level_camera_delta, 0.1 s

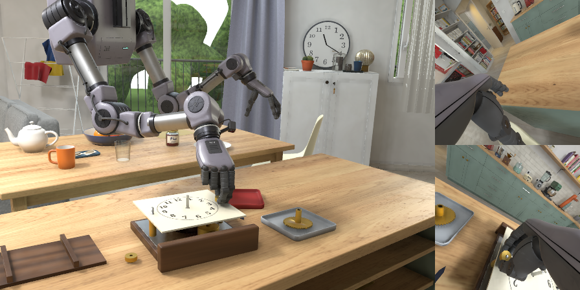R 17 359 981, 0 100 0, 38 0 -92, 16, tips 16 30 124, 22 61 125, 5 62 125, -11 40 60, -27 38 55. L 179 275 1680, 0 100 0, -95 0 30, 96, tips 15 12 123, 26 -105 124, 5 -106 125, -16 -106 122, -40 -102 103. Base. Camera 1301, 1 23 97, 100 -2 0

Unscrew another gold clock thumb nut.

R498500499500445499485t501520493i499489496m500489496r500500497l500501498 L499500500500500500500 B500500500
